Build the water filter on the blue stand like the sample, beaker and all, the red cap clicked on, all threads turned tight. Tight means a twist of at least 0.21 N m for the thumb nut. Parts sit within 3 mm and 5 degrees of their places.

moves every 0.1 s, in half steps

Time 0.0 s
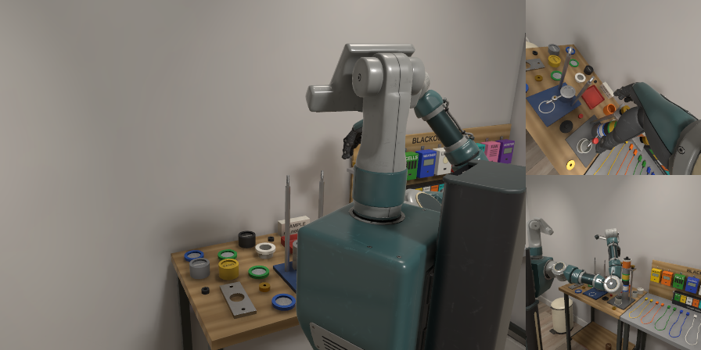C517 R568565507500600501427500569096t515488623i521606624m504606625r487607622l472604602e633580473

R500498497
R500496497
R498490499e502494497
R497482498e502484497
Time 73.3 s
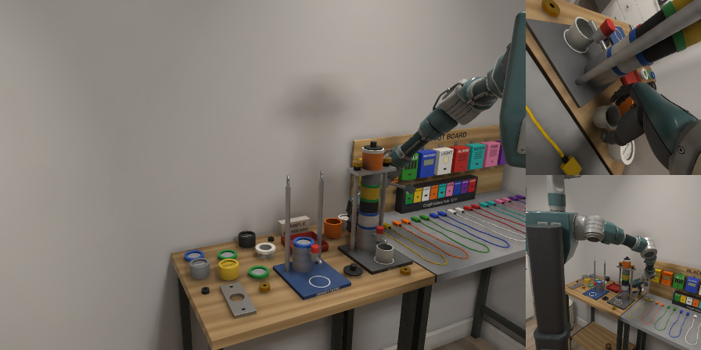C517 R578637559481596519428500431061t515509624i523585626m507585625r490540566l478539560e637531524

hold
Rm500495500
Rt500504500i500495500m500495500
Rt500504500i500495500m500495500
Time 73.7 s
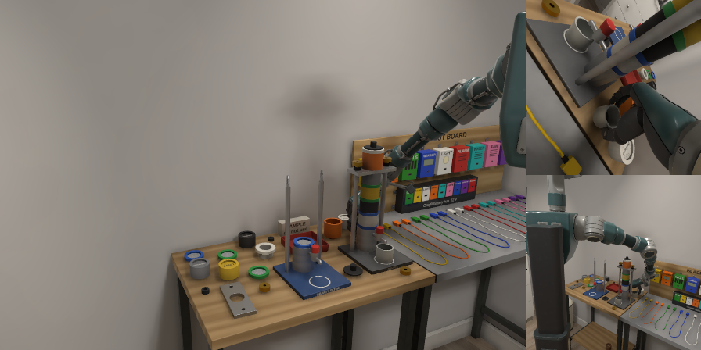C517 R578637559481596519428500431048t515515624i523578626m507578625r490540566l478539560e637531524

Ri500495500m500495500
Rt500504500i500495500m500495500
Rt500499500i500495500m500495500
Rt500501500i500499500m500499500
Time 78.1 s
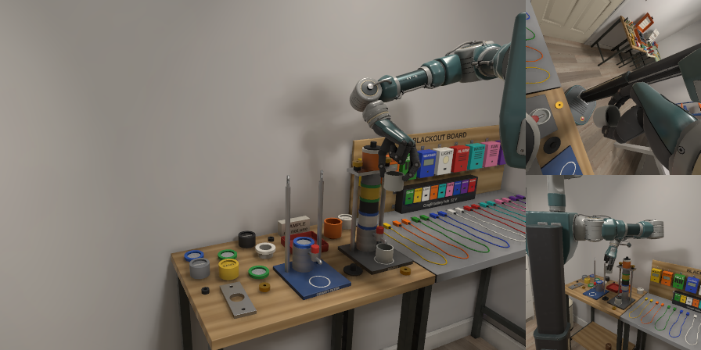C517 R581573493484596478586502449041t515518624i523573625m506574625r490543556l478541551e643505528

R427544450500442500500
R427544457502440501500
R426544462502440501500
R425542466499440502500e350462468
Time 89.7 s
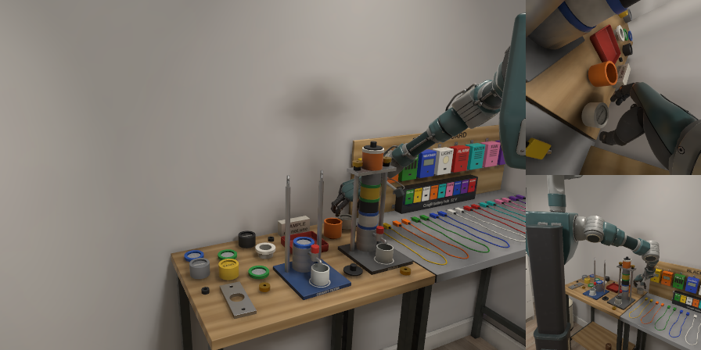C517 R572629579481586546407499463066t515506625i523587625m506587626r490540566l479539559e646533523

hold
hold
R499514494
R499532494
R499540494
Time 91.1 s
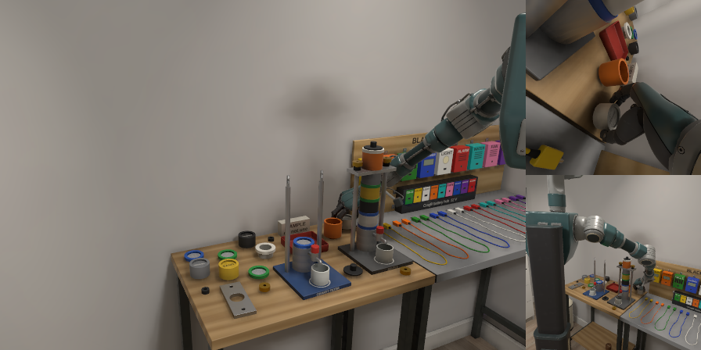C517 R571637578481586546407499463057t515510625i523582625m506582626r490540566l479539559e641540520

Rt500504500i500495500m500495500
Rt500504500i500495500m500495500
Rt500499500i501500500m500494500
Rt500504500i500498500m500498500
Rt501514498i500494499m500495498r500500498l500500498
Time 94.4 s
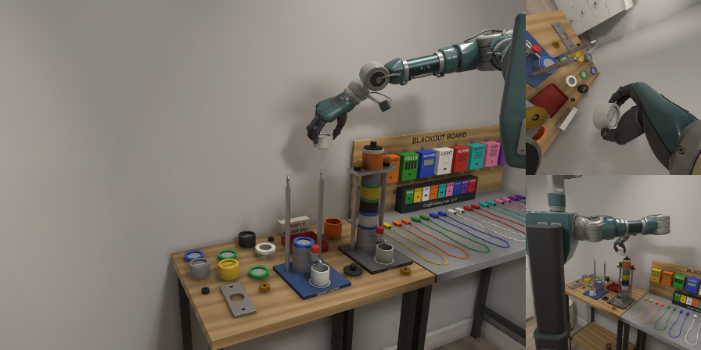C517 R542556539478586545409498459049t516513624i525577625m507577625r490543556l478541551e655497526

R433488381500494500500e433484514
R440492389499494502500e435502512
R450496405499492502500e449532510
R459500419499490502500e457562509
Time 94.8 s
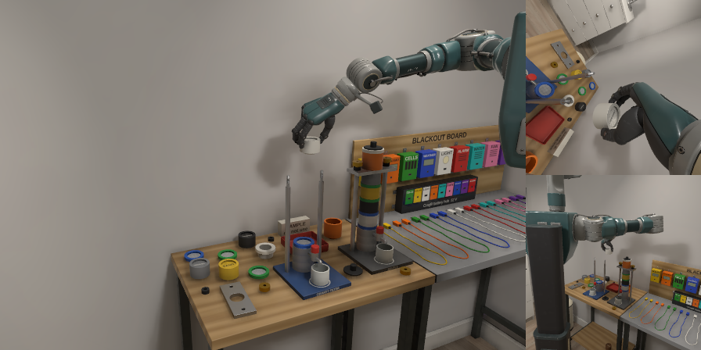C517 R530554518476587544411498454049t516513624i525577625m507577625r490543556l478541551e642497528

R463506420500490500500
R463506415500490500500e450598499
R462506406500488500500e443612491
R461512398499488502500e435622479
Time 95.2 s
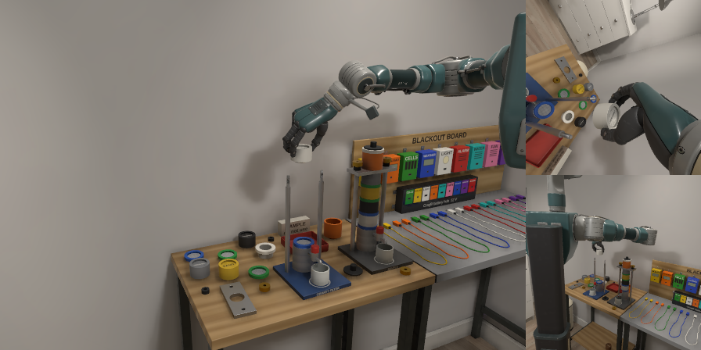C517 R523556501473587542415499447049t516513624i525577625m507577625r490543556l478541551e632515528

R457512390500490503500e422610469
R457518387500490503500e418606458
R458528388500490500500e419596451
R464544400500490500500e434584448
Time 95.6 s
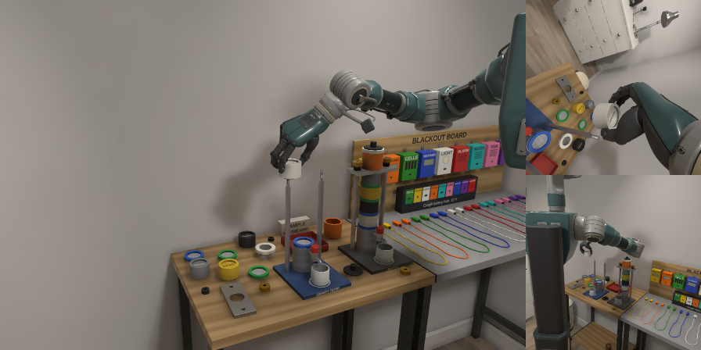C517 R514561480470587540419498442049t516513624i525577625m507577625r490543556l478541551e615537520

R467560418e453584443
R476582443502496501500e482596435
R484598462500496500500e507606427
R489614476e527610414
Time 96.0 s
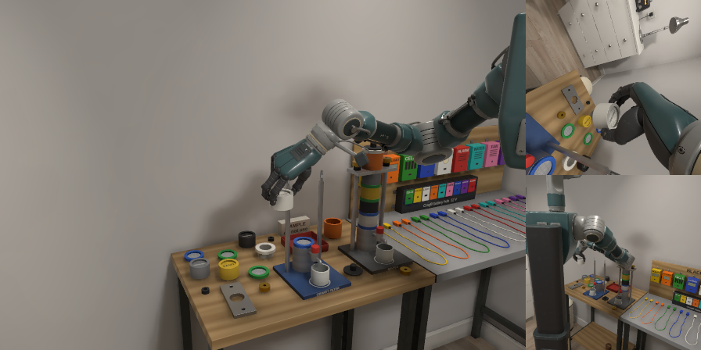C517 R509578470469587539420498440049t516513624i525577625m507577625r490543556l478541551e610556507

R488624483e535602408
R488632486e532576424
R490632487e528560433
R490630487e521548438
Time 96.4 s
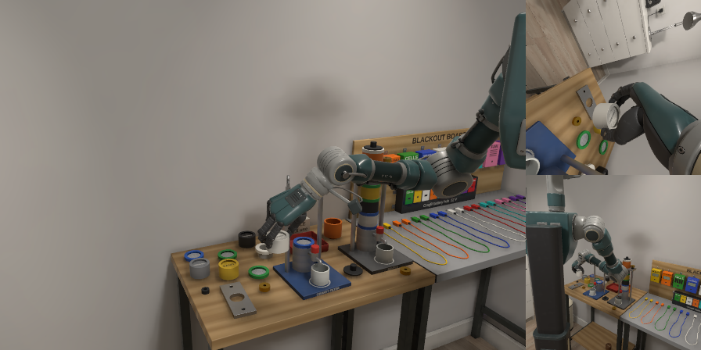C517 R506605468469587539420498440049t516513624i525577625m507577625r490543556l478541551e616573491

R490628487e512536446
R490614490e507528449
R492598491e503526451
R495572493
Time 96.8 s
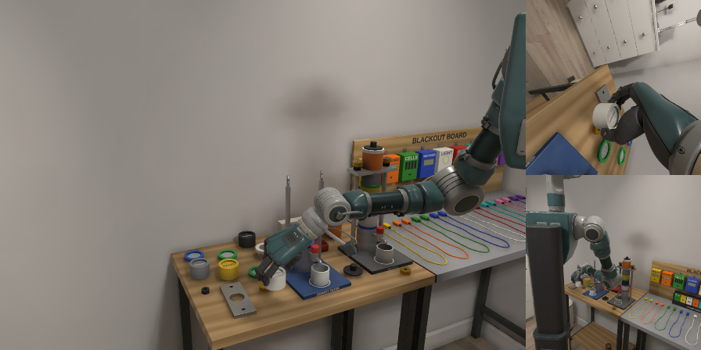C517 R504628467469587539420498440049t516513624i525577625m507577625r490543556l478541551e618580480

R498550496
R498526499
hold
hold
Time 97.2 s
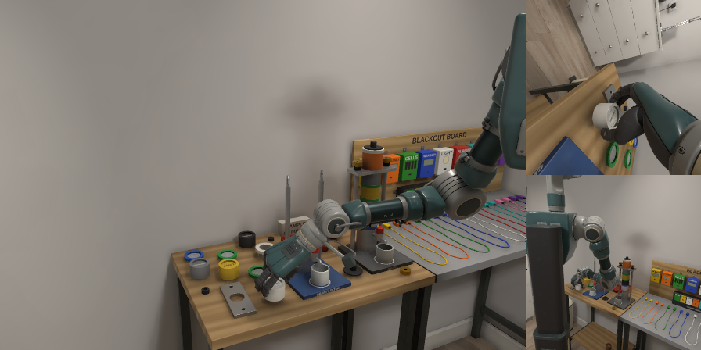C517 R504633467469587539420498440049t516513624i525577625m507577625r490543556l478541551e617581477

hold
R500506497
R500514500498500499500
R501520498
R500516497
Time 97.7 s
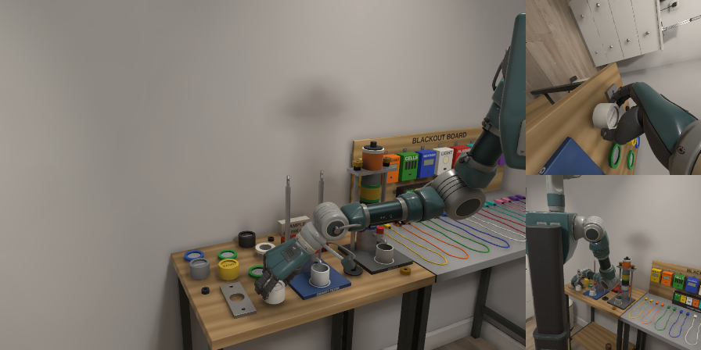C517 R504635467469587539420498440049t516513624i525577625m507577625r490543556l478541551e617581477

R501510496
hold
R501500498
hold
hold
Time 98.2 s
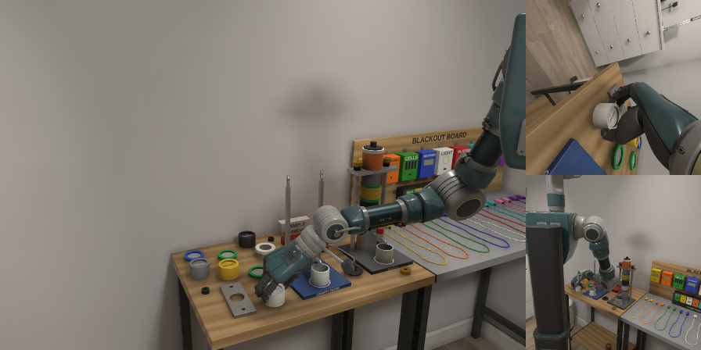C517 R504637467469587538420498440049t516513624i525577625m507577625r490543556l478541551e617581476

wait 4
R500500497t501513499i499494500m500494499
Rt499500500i500499500m500499500
R501498498t500499500i500501500m500501500
Rt500499500i500502500m500502500
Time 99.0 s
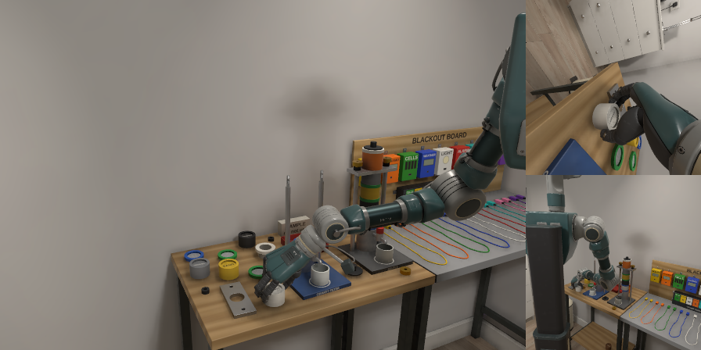C517 R504637467469587538420498440053t515511624i525578625m507578626r490543556l478541551e617581476

Rt500499500i500503500m500502500
R500500497t500498500i500503500m500503500
Rt500493500i500508500m500509500r500498504l500500502
Rt500493500i499509500m500510500l500499503
Rt500495500r500498507l501498506
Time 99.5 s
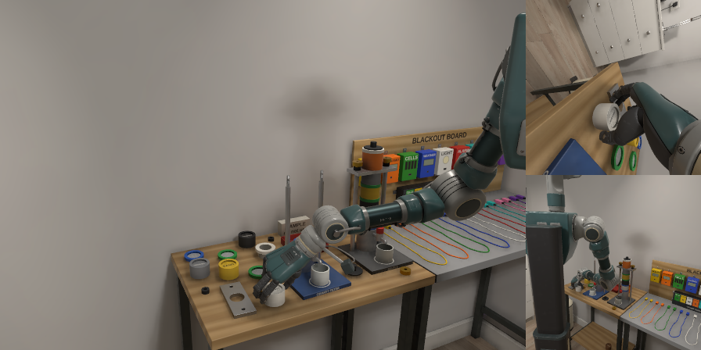C517 R504637467469587538420498440066t515505625i524586626m507586626r490541559l478541552e617581476

Rr500500504l500499504
Rr500500504
Rr500500502l500500502
Rr500500502
Rr500500502
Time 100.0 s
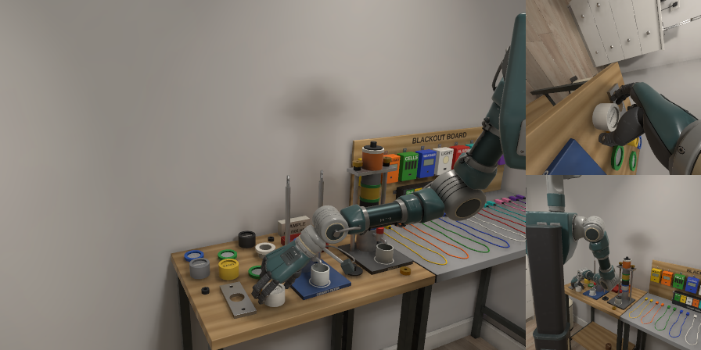C517 R504637467469587538420498440071t515503625i524589625m507590626r490541565l478540558e617581476

Rl501500502
Rr500499501
R501490498r500499501
R501476498
R500464497
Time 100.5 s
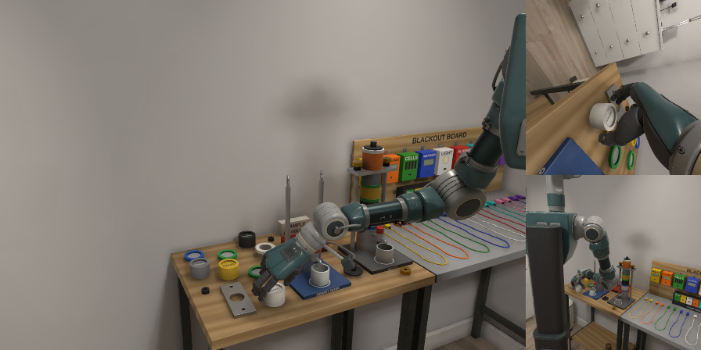C517 R504634467469587539420498440071t515503625i524589625m507590626r490540566l479540559e617581477

R499460494e500494513
R497452490498500499500e494492513
R495444483495500496500e489492511
R494440482491500493500e483490512
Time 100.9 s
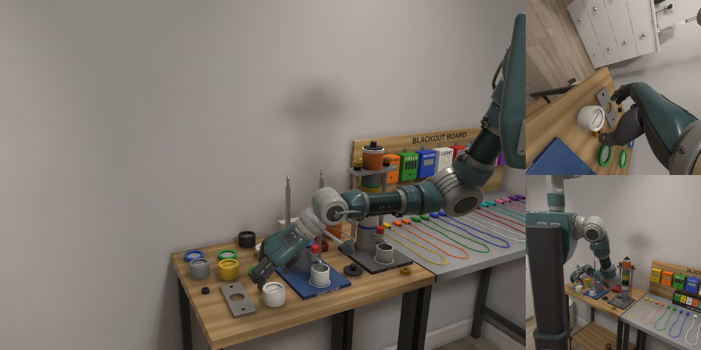C517 R503624465470588536420498440071t515503625i524589625m507590626r490540566l479540559e616580479

R496446486487500490500e479488517
R497458500484500488500e477484523
R502474514481500485500e479482527
R501490518481500485500e481482524
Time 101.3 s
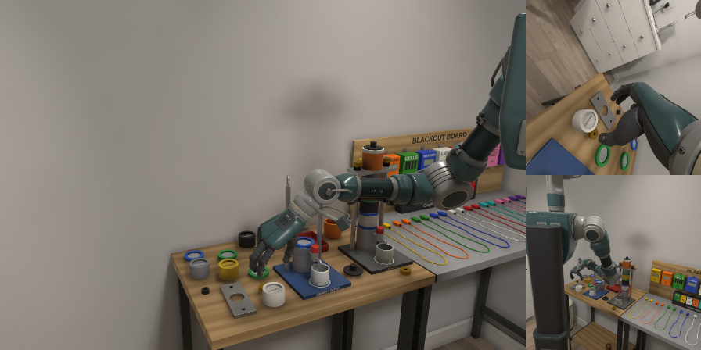C517 R503617466478594526420498440071t515503625i524589625m507590626r490540566l479540559e612577483

R503512515481500485500
R502534507484500488500
R502548501486500489500
R501550498491500493500
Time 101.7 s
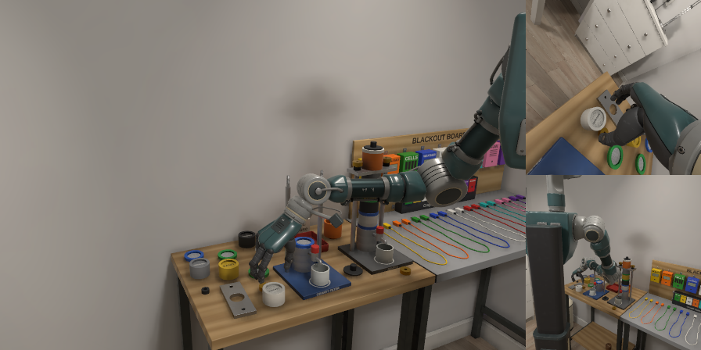C517 R504624467487598515420498440071t515503625i524589625m507590626r490540566l479540559e609575484

R501542498
R501528498
R502512497
hold
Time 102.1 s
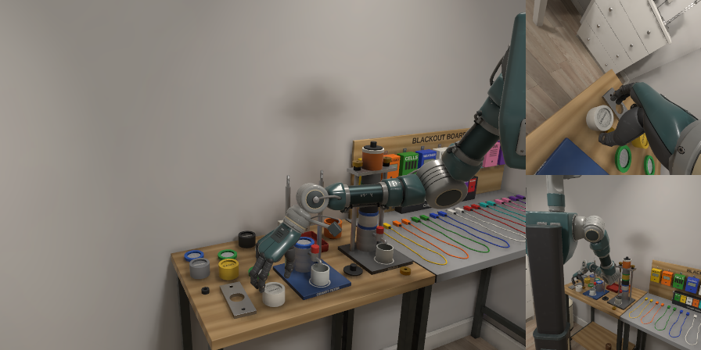C517 R504629467487598514420498440071t515503625i524589625m507590626r490540566l479540559e609576482

hold
hold
R500516497
R500530500
R501538498
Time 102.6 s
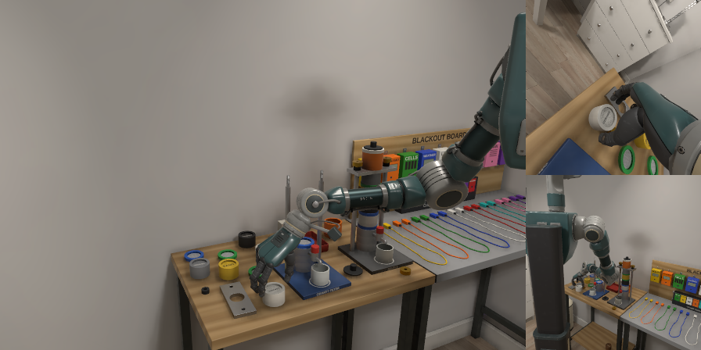C517 R504633468487598514420498440071t515503625i524589625m507590626r490540566l479540559e609576482

R501532498
R500522497
hold
hold
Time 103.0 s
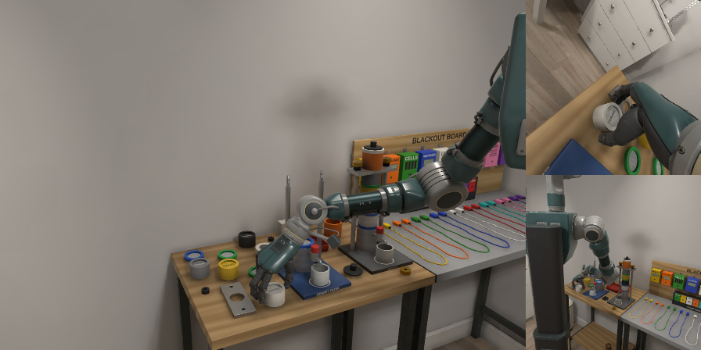C517 R503637468487598514420498440071t515503625i524589625m507590626r490540566l479540559e608577480

R502498497
hold
hold
Rt500504500i500495500m500495500
hold
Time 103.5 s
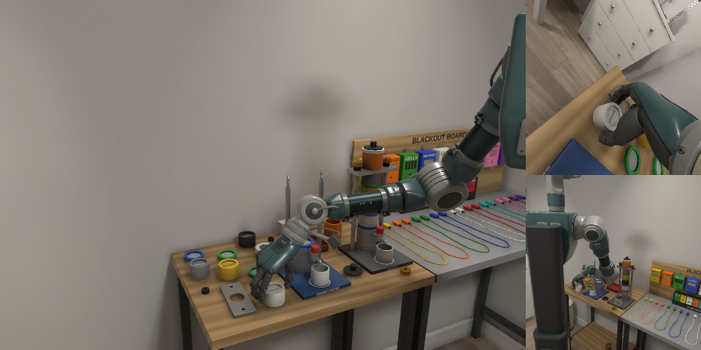C517 R504637467487598514420498440070t515504625i524588625m507589626r490540566l479540559e608577480

Rt500504500i500495500m500495500
Rt500504500i500495500m500495500
Rt500504500i500495500m500495500
Rt500504500i500495500m500495500
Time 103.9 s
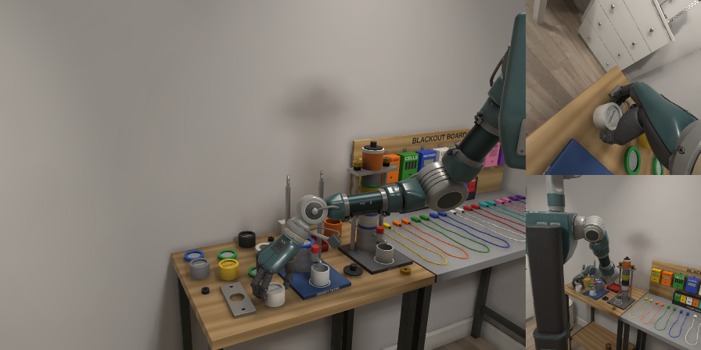C517 R504637467487598514420498440058t515509625i524581625m507582626r490540566l479540559e608577480

Rt500504500i500495500m500494500
Rt500504500i500495500m500494500
Rt500499500i500499500m500494500
Rt500510499i500496499m500496498r500500499l500500499
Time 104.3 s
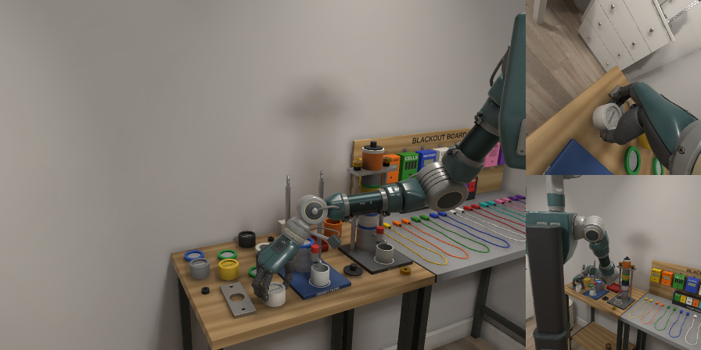C517 R504637467487598514420498440052t515510625i524577625m507576626r490540566l479540559e608577480

Rt501522497i499491499m499492497r500500497l500500497
Rt502532494i499487498m499488496
R500494497t502530494r500500497
R500484497t502530494i499484497m500484496r500500497l501501498
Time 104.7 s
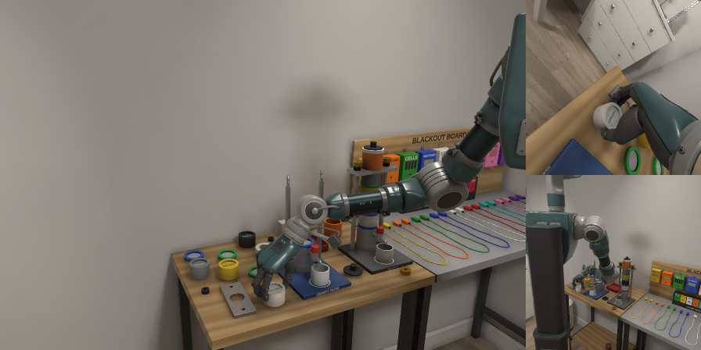C517 R504636467487598514420498440048t516514624i524577625m506577625r490540563l479540557e608577480

R504476495l501501498
R512474491500494500500i498484497r500500497l501501498
R533472480500484500500r500500497l500500498
R557468466500470500500e540492534
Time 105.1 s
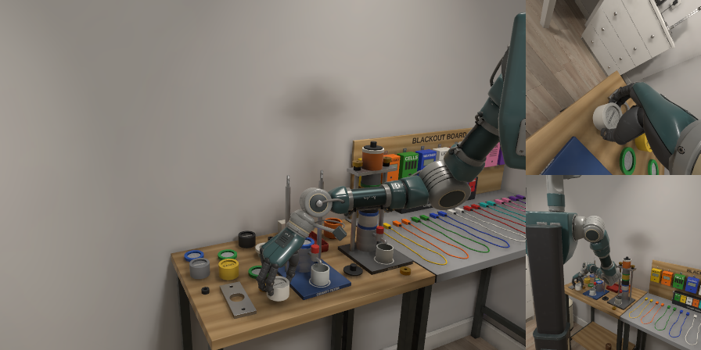C517 R508631465486598513424498435048t516513625i524576625m506576625r490540559l479541554e611577482

R583462453500458500500r500501497l500500498
R598458447500448500500
R600456447500444500500
R591460452498444499500t501531493m500485496r499501499l500501499
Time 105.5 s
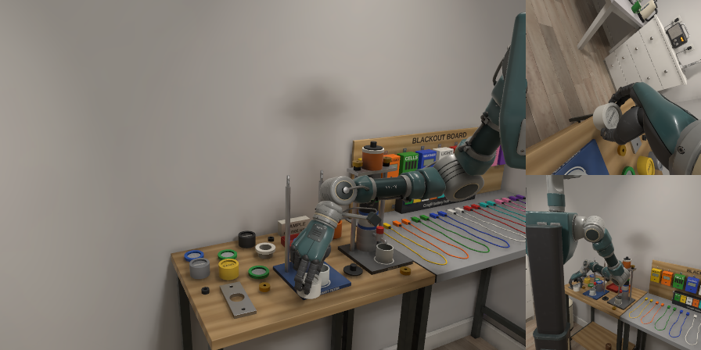C517 R526623455481598509451499413048t516513625i524576625m506576625r490541557l479541552e622574490

R577464464500442497500
R564470474500438497500
R551474484500438500500r500502499l500500499
R541478489500438500500
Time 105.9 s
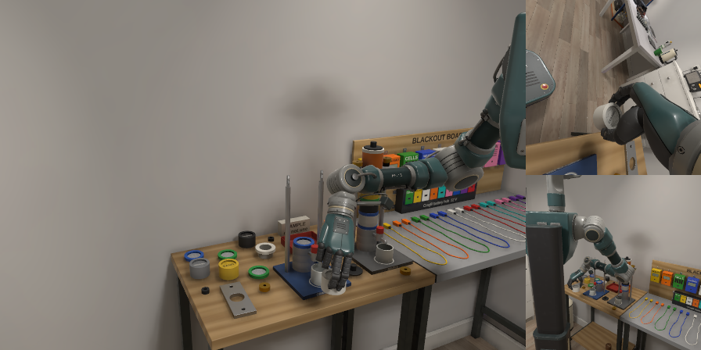C517 R539618450479598502491500400048t515513624i524576625m506576626r490542556l478542551e625570497

R534480496500436500500
R527482501498436499500
R523484506500438497500
R519486508501438498500
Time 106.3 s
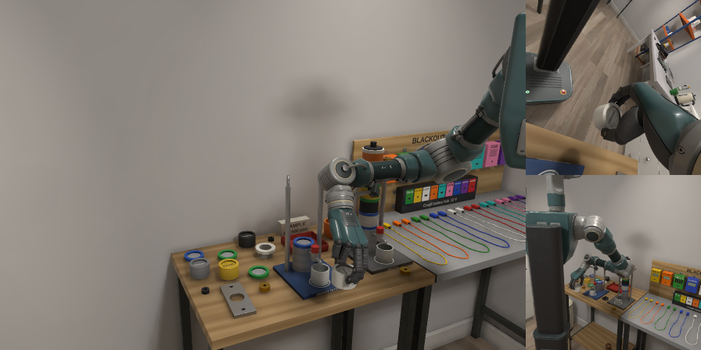C517 R544614450481598494534501406048t515513624i524576625m506576626r490543556l478541551e619566500

R515488510500438500500
R511490511500438500500
R509490515501438498500
R506490515501438498500
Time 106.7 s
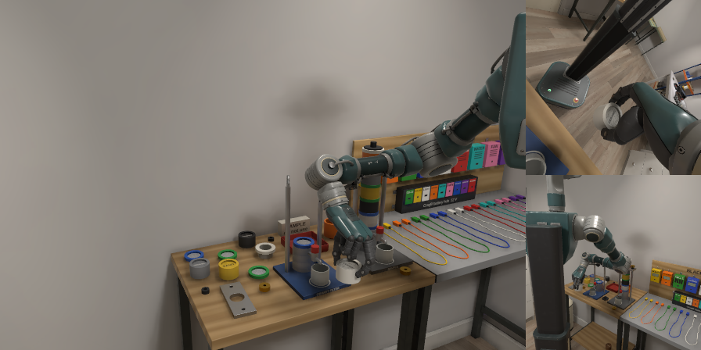C517 R547613453485598487571502429048t515513624i524576625m506576626r490543556l478541551e610562502

R505490517500438500500
R504492518500438500500e447462512
R502492520500438500500e440440521
R498492522503438500500e435426525
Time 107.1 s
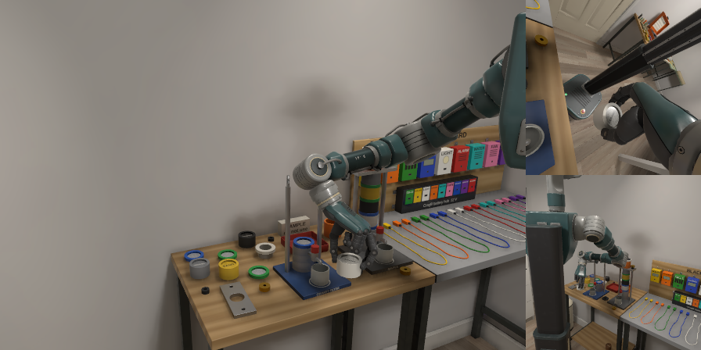C517 R548611457491598482594503466048t515513624i524576625m506576626r490543556l478541551e600555504

R498492522503438500500e437426519
R498492522500438500500e440430511
R498492522500438500500e445434505
R497492523500440500500t503530493m500485495e450440499
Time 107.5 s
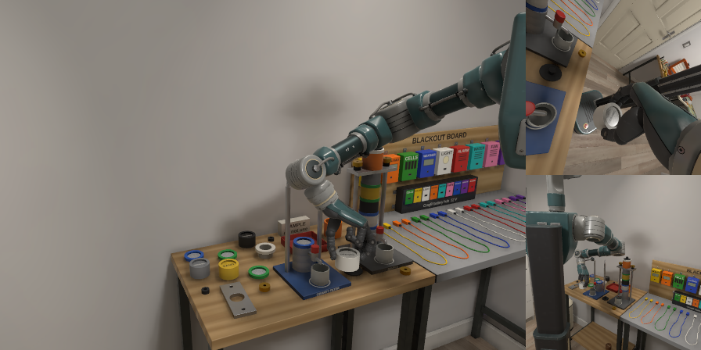C517 R547610461498598481600503509048t515513624i524576625m506576626r490543556l478541551e588541507

R495492522500438500500e452440496
R493490522500438500500e458448492
R491490521503438500500e459446491
R491490524503438500500e468454492
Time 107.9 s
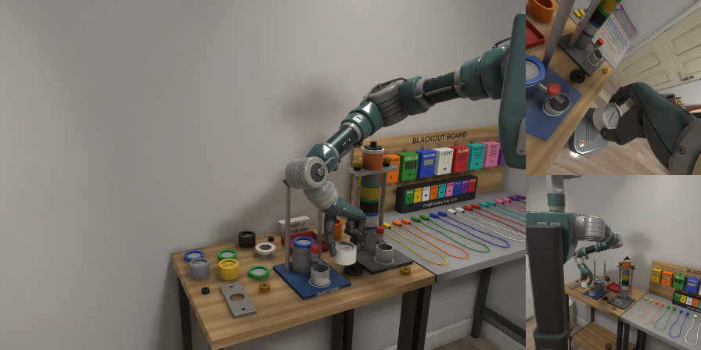C517 R546609466506598483586503550048t516513624i524576625m506576625r490543556l478541551e579529506

R490492525500438500500e477462494
R489492527500438500500
R486492527500438500500
R483490528502438501500
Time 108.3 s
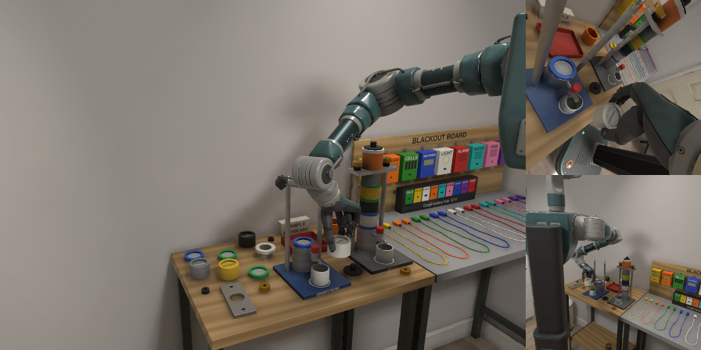C517 R544608472512598488557503582048t516513624i524576625m506576625r490543556l478541551e576522505

R479490530500438500500
R477490533500440500500
R476492534503440500500
R477492533502440501500e512480514
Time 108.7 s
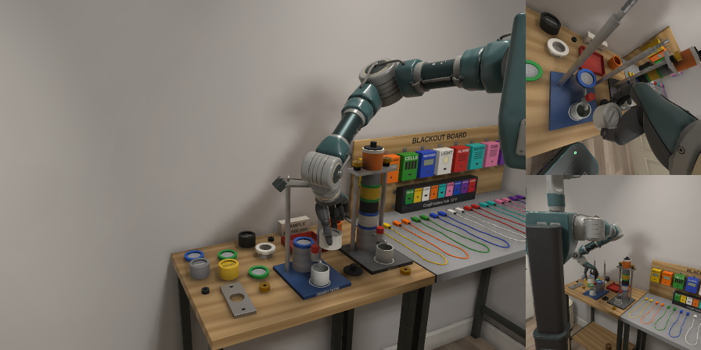C517 R539606479516599495517502599048t516513624i524576625m506576625r490543556l478541551e576516506

R474492533502440501500e516480518
R476494534500442500500
R474494536500444500500
R474494536500448500500
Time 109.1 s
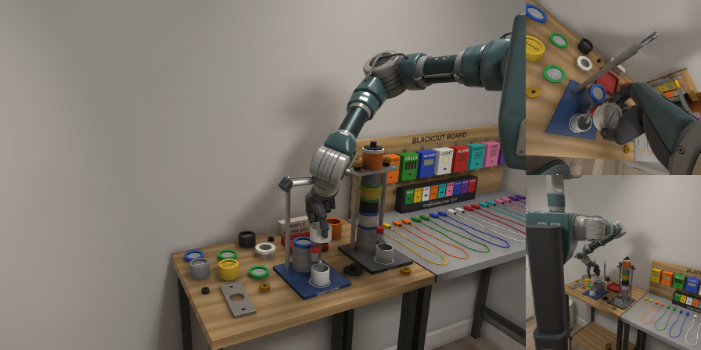C517 R534605487516599502477502597048t516513624i524576625m506576625r490543556l478541551e579512510

R477498535502456501500
R480502532502468501500
R481510534500480500500
R480514535
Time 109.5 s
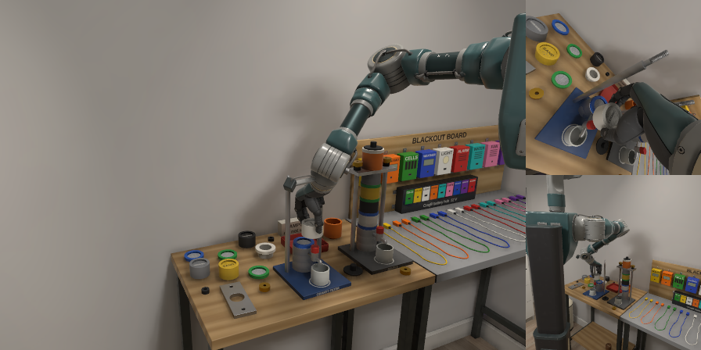C517 R530606495515599505457502590048t516513624i524576625m506576625r490543556l478541551e582508513

R482518536
R483520535
R486520530t501530494
R490522523e512532504
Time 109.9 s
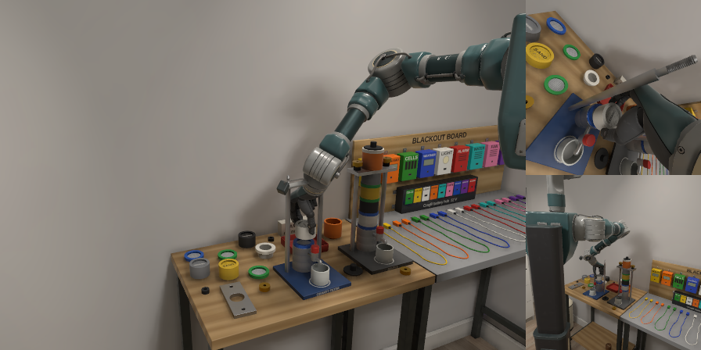C517 R526611502515599505457502590048t516513624i524576625m506576625r490543556l478541551e583511513

R493518512e512532504
Re512524504
hold
R502498497
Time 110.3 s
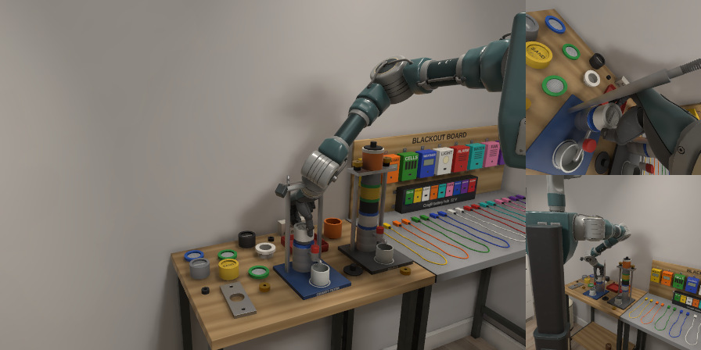C517 R525613503515599505457502590048t516513624i524576625m506576625r490543556l478541551e585515514

hold
hold
R500500497
R500502497
R500508497
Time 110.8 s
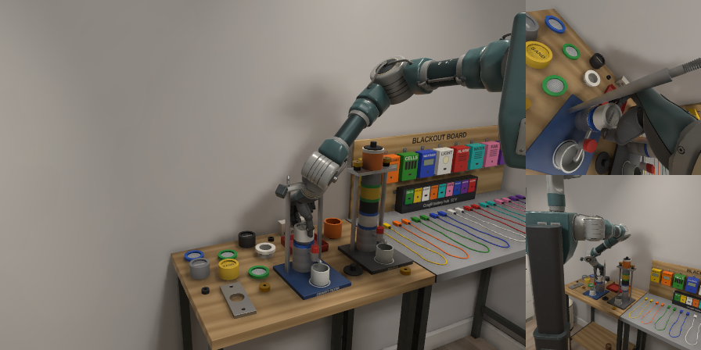C517 R525613503515599505457502590048t516513624i524576625m506576625r490543556l478541551e585516514

R501514498
R501516498
R502516497
R502512497
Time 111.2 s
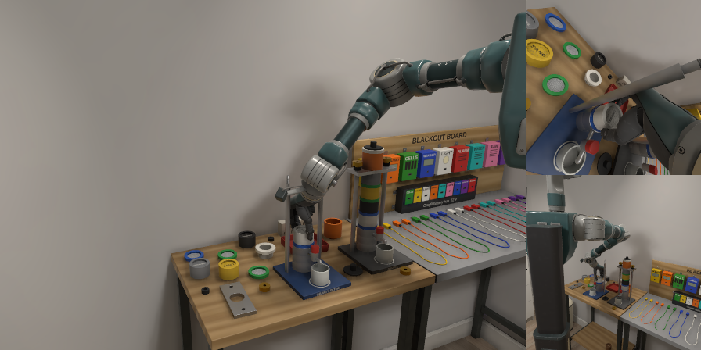C517 R525616503514599506457501590048t515513624i524576625m506576625r490543556l478541551e585517513

hold
hold
R502504497t502524496i498489498m500489497
R502502497t500508499i499496499m500496499
R502500497t500499500i500501500m500501500
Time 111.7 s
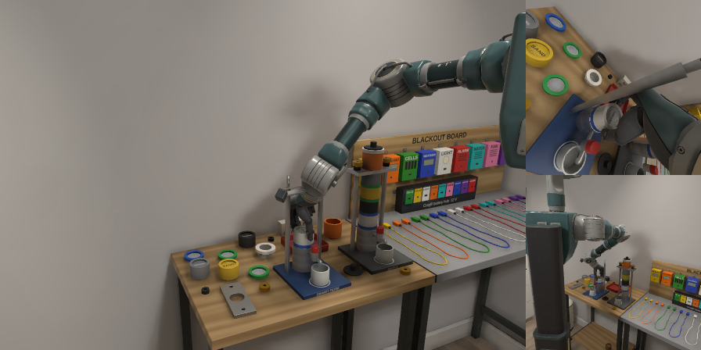C517 R525616503514599505457501590050t515512624i523576625m506576625r490543556l478541551e585517513

Rt500499500i500501500m500501500
Rt500499500i500502500m500502500
R502498497t500498500i500502500m500502500
R501486498t500496500i500506500m500506500r500499501l500499501
R500472500t500493500i500510500m500510500r500499502l501498503
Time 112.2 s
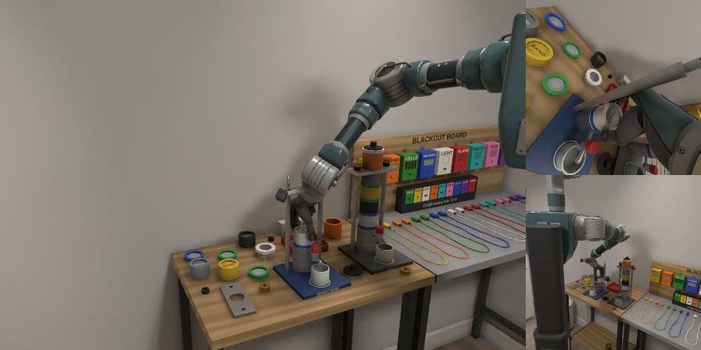C517 R526615503515599505457502590056t515509624i524580625m506580625r490543556l478541551e585517514

R498460503t500496500i500508500m500508500r500498506l501498505
R494458508r500499504
R490454515t500501500r500499507
R490456520l500500502
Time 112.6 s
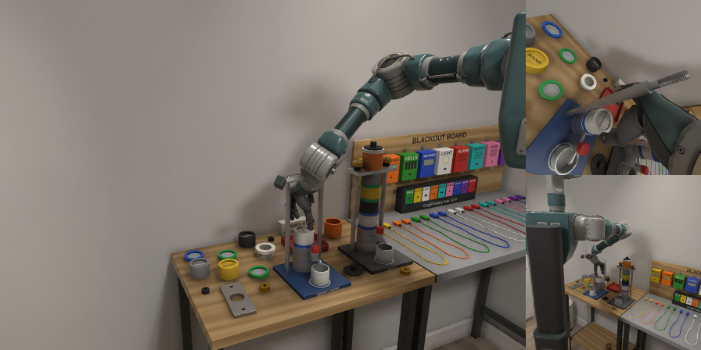C517 R524607505514599505457501590068t514505624i524588625m506588625r490541562l479539556e587512515

R490460525500504500500r500499503
R493466528499510502500r500500502l500500502
R496466535498518503500
R499466543496526505500l500500502
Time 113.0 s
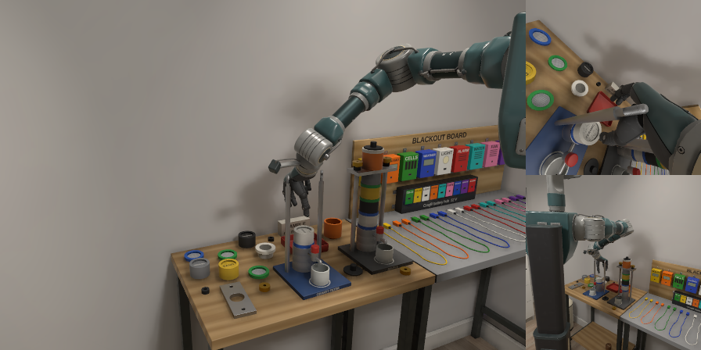C517 R523600512514599503463502593067t514506624i524588625m506588625r490540566l478539558e589508517

R504466557498536506500
R511468570497542508500
R523478581497550508500l501500501
R535488591495554509500
